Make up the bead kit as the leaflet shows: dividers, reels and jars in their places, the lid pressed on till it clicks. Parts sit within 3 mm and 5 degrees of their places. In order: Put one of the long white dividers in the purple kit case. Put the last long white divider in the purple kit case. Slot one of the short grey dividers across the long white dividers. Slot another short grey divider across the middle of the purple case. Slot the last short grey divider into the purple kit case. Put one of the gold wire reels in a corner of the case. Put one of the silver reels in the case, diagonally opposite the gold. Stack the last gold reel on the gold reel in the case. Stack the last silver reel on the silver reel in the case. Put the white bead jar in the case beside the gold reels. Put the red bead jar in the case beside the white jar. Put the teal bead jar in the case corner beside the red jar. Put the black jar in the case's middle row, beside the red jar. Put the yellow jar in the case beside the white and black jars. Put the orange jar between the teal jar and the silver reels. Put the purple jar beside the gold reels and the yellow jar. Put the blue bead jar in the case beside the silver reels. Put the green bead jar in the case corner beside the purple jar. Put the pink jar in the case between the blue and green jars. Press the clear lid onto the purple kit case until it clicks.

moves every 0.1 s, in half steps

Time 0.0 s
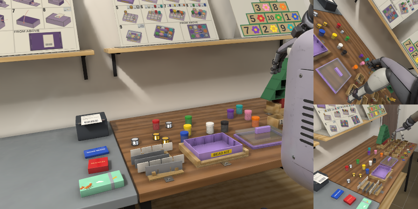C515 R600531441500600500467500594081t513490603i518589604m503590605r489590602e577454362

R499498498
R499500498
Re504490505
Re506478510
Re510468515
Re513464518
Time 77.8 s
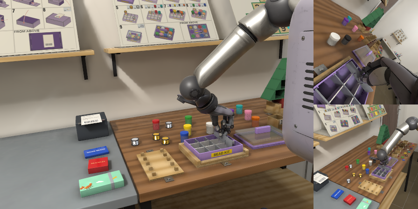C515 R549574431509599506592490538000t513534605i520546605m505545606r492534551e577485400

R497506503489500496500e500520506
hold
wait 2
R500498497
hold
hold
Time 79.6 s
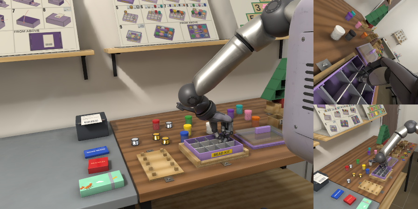C515 R548580432511599501592490538000t513533605i520546606m506545606r492534551e575491401

Rt500497500i500504500m500504500
Rt500496500i500505500m500504500
Ri500501500r500500501
Rm500502499r500500503
Rt500499499m500500499r500500504
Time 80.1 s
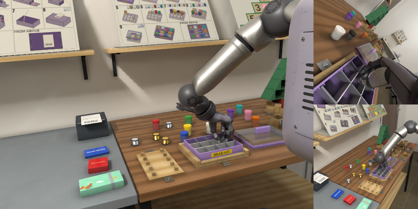C515 R548580432510599501592490538008t513529605i520550606m506550606r492534552e575491401

hold
hold
hold
hold
R500482497501500504500
R500466497499500508500t500496500i500504500m500504500
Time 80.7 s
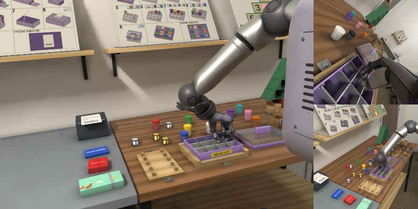C515 R548579432509600501592491538009t513529604i520550606m506550605r492534555e576491401

R502446499499500514500t500487500i500513500m500513500e538456501
R503436497498500515500t500486500i500514500m500514500r500500501e545452500
R502442499498500513500t500490500e541458498
R502458499498500510500e528472499
R499478498
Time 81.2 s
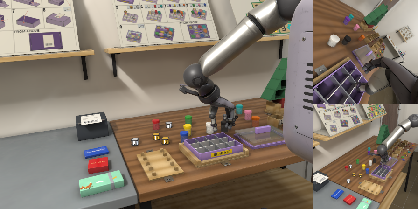C515 R549569432500600500592500538036t513515604i520564606m506564605r492534556e583482401

R499490498
hold
hold
hold
B503502505
B510506519
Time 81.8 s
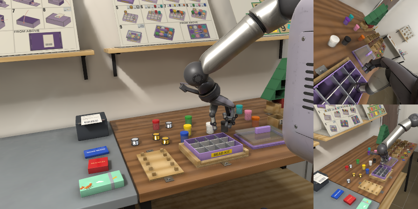C515 R548568432500600500592500538037t513515604i520564606m506564605r492534556e583481401

B519513537
B527519552
B532522560
B531521559
B526517550
